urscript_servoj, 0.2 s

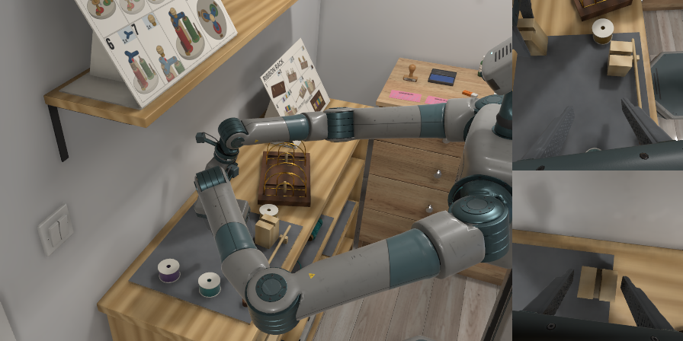R joints 74 3 -67 57 -131 86 49, 821 2 884, 34 -1 -94, -2 -100 0, 86. L joints 74 43 -70 94 -87 83 -35, 650 187 927, 1 -38 -93, -99 -11 4, 86. Torso joints 686. Base. Camera 159 1148 1894, 33 -75 -57, -91 -40 0
servoj([1.2855, 0.0513, -1.1657, 1.0026, -2.2948, 1.4971, 0.8631]) # right
rq_move(83) # right
servoj([1.2963, 0.7485, -1.2237, 1.6361, -1.5168, 1.4421, -0.6117]) # left
rq_move(84) # left
set_torso([0.686])
set_base([0.000, 0.000, 0.0000])

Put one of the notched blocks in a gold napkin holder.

servoj([1.2840, 0.0518, -1.1667, 1.0022, -2.2967, 1.4964, 0.8672]) # right
set_base([0.000, 0.000, -0.0002])
